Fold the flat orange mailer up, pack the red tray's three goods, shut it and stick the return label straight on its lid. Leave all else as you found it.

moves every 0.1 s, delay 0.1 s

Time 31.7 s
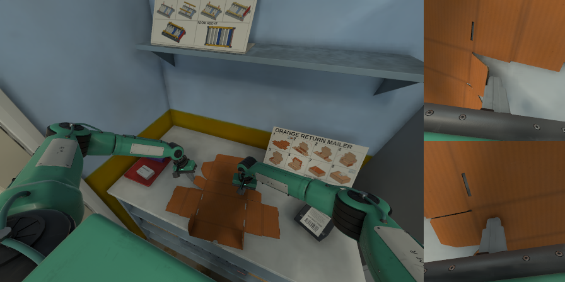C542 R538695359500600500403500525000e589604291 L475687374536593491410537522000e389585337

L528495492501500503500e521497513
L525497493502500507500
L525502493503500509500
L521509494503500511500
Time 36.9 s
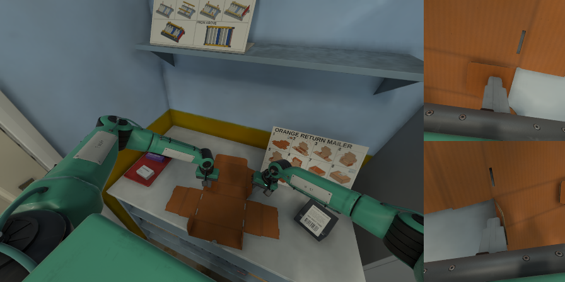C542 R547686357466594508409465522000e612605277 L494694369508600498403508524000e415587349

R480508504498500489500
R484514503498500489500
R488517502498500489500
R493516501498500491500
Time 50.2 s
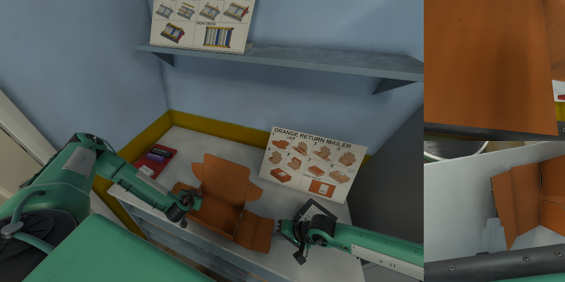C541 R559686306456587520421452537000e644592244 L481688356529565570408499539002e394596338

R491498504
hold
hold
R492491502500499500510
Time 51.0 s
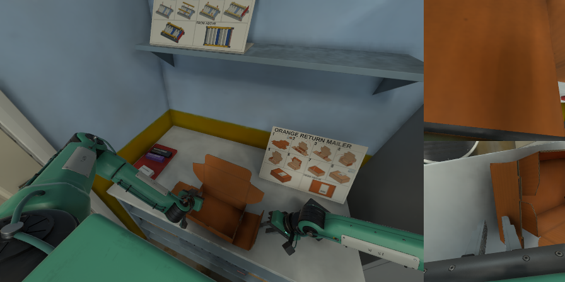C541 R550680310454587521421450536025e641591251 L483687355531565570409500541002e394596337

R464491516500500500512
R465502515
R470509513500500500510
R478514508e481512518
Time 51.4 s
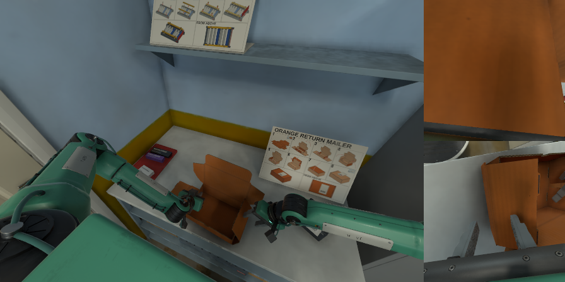C541 R537673316455586521421450536052e634593261 L483687355532565569409500542002e394596337

R486514505500500499495e486508513
R490512503499500497500
R492510502497500494494
R494509501495500491500
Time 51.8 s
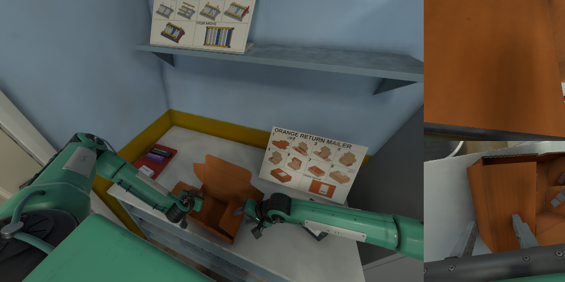C541 R528679321456587521421451537057e627597268 L483688355532565569409500542002e394596337

R496510500494500488495
R499510500494500486500
R501510499493499485492
R503510498493499485500
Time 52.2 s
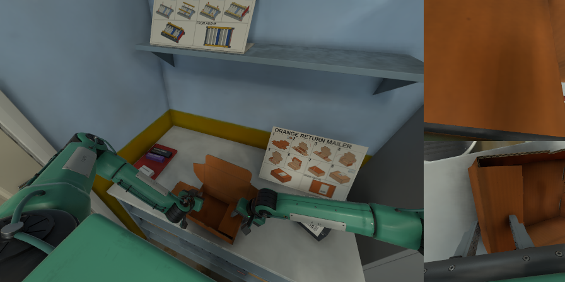C541 R526682321470594514415467540048e619596276 L483688355532565569409500542002e394596337

R503511498493500485490
R505510497493500484500
R504510498493500485506
R503514499496500491500
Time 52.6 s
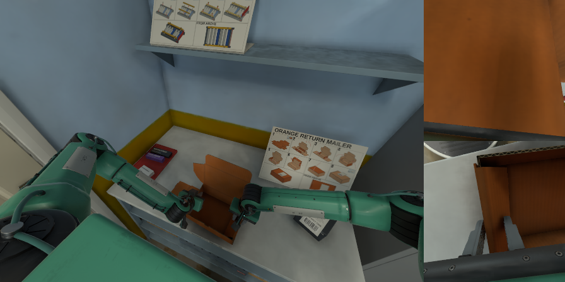C541 R527686321492600504410491542030e609594285 L483688355532565569409500542002e394596337

R501517499
R501512498
R502504499500500500487
R504500498
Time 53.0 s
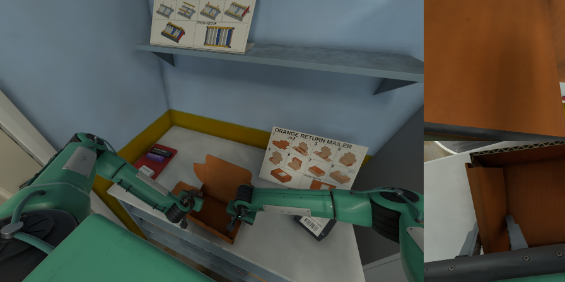C541 R527692320500600500409500542037e604596287 L483688355532565569409500542002e394596337

R506500497500500500473
R507499496
R505499497
R504498497
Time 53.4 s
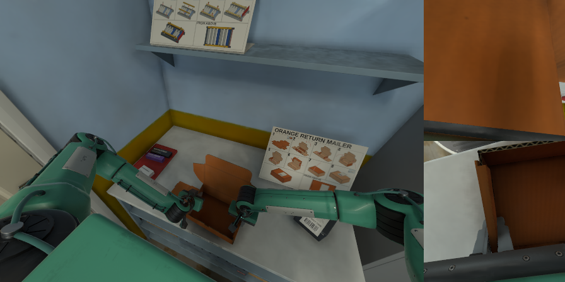C541 R529692320499600500410499543009e605596287 L483688355532565569409500542002e394596337

hold
R503498497
hold
hold
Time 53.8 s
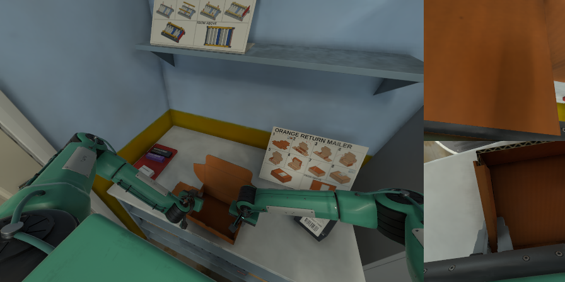C542 R530691319500600500410500544009e606595286 L484688354533565569409501542002e395596337

R502499498
R502499498500498500509
hold
hold
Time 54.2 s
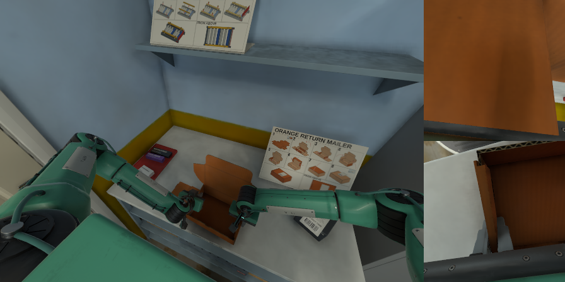C541 R530691319500600500410500543010e606595286 L484688354533565569410501543002e394596337

R502501498
R502503498
R502504498
R502505498
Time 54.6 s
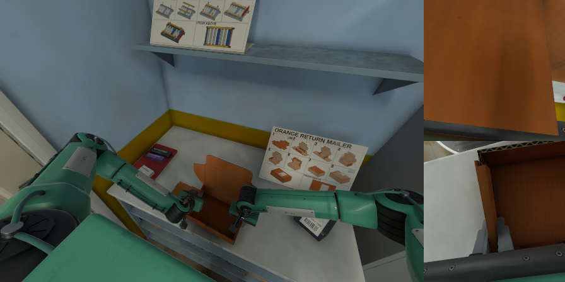C541 R530692319500600500409500542010e606596286 L484688354533565569410500543002e394596337

R502507498
R502509498500499500509
hold
R502506498500500500500
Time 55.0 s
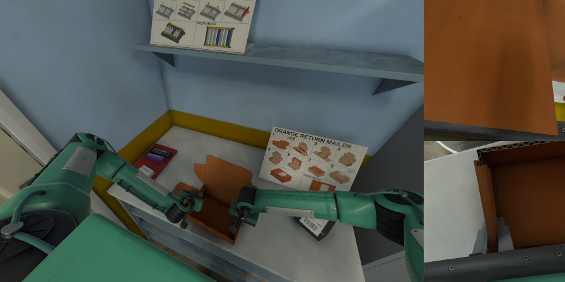C541 R530693320500600500409500542010e606596287 L484688354533565569410500543002e395596338

hold
hold
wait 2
R502502498500500500505 L498505503501498500528
hold
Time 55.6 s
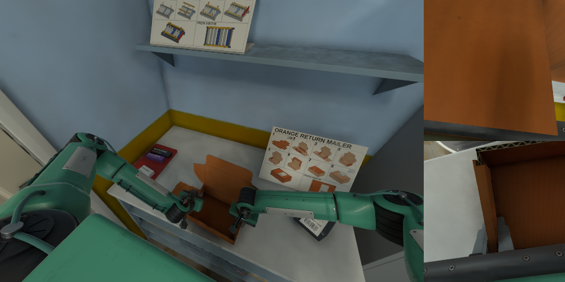C541 R530694320500600500409500542010e605597286 L484688354533565569410500543002e394596337

L498505503
hold
L498497500
L498486499e497493501
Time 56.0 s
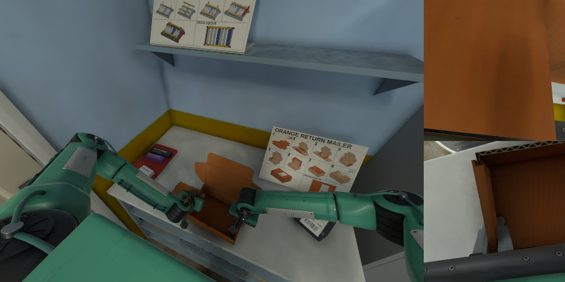C542 R530694319500600500410500543010e606597286 L483688354532565569409501541030e395596337

L496474499501500501494e491483501
R501502498500499500507 L490465499497500502500e482472498
L475470499489500506500e468465489
L455484499479500510500e457463477
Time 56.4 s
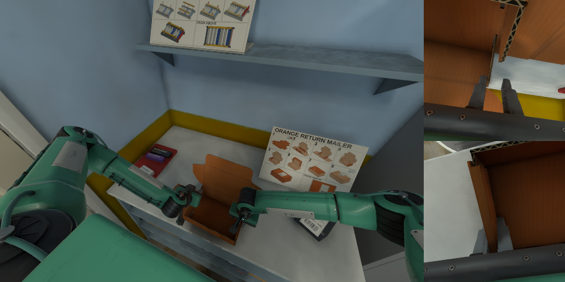C542 R530694319500600500409500542009e606597286 L480677354530569566409500542024e390589336

L444497501474500513476e457463474
L443505503472500513500e472468480
L447513506471500513500e485476489
L453524511473499513500e498493499
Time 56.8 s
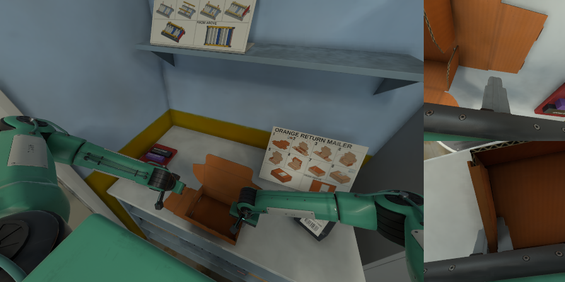C542 R531693319500600500409500542009e606596286 L457676355515593534409499542000e373573327

L462529513476499511500e508507507
L472526511481500509500e512508511
L483516507488500506500
L492507502
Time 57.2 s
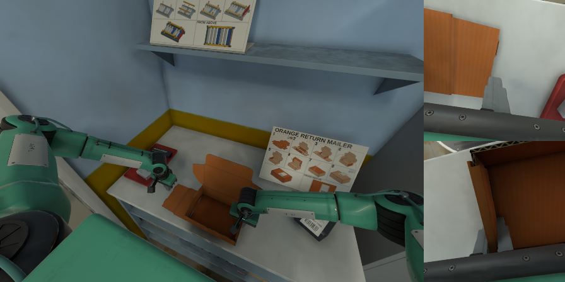C542 R531694319500600500409500542009e606596285 L442688360501600503409500542000e374573327

L498501499499500501500
L500499499
hold
L500501497
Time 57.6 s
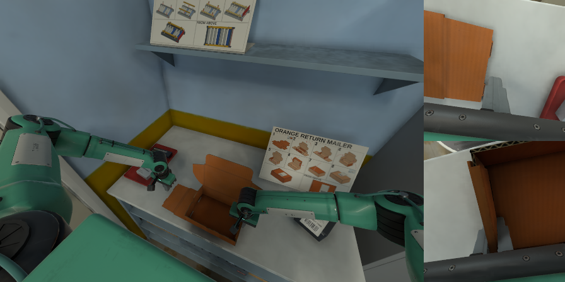C542 R531694319500600500409500542009e606596286 L440689360500600500409500542000e376574329

L497505493500501500500
L495508492
L497509495
L499510497e503510501
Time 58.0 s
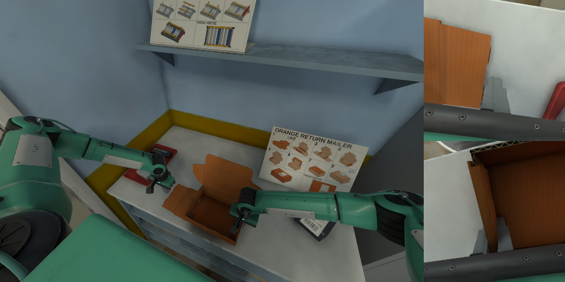C542 R531694319500600500409500542009e606596286 L439691358500600500410500543000e375574328

L501511498e503511501
L502510498e504509502
L507504497
L510500495
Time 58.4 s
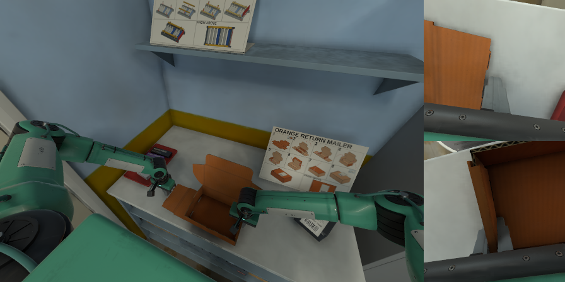C542 R531694319500600500409500542009e606596286 L439696358500600500410500543000e376578328

L507500496
L504498497
R500502499 L503494498499501497500
L504490497497501493500
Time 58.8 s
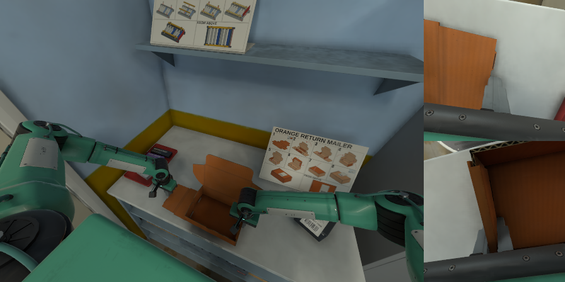C542 R531694319500600500409500542009e606596286 L441696357499600500409499543000e377579329

L505487497493500486500
L506486496491500481500
L508485496491500481500
L508487496493500484500
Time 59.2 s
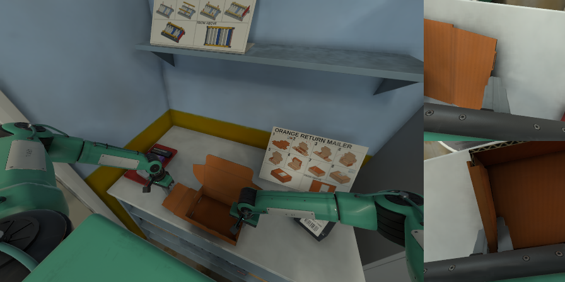C542 R531694319500600500409500542009e606596286 L442691356520597490412522542000e372577324

L507491497496500490500
L503499499500500500500
L495512502507500515500
L489520504512501526500
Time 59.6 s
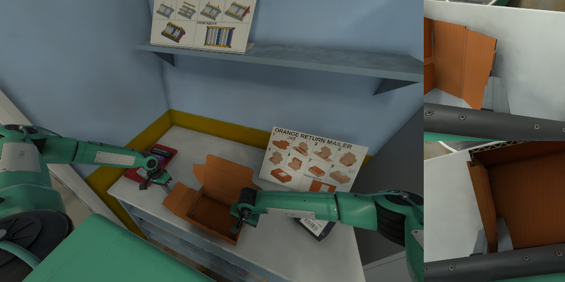C541 R531694319500600500409500542009e606596286 L443689356526596487413529541000e369576322

L492516505511500522500e522503521
L498509502507500511500
L503503498502500503500
L506499496499500498500
